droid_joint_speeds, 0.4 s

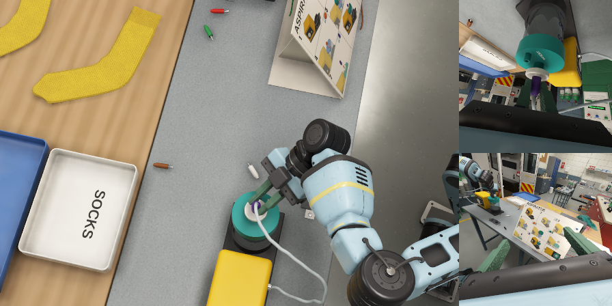R joints 31 51 65 143 -66 88 -19, 307 -340 374, 72 63 -29, 69 -61 39, 110. L joints 145 55 -120 117 -122 100 -64, 529 408 211, 38 65 -66, -86 52 2, 18. Torso joints 396. Base. Camera 381 831 1638, 16 -33 -93, -90 -43 -1

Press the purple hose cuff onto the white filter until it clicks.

[0.00, -0.01, 0.01, 0.00, 0.01, 0.01, 0.00, 0.00, 0.07, -0.02, -0.05, 0.00, 0.04, -0.01, 0.00, 0.61, 0.001, 0.000, 0.000, 0.000]
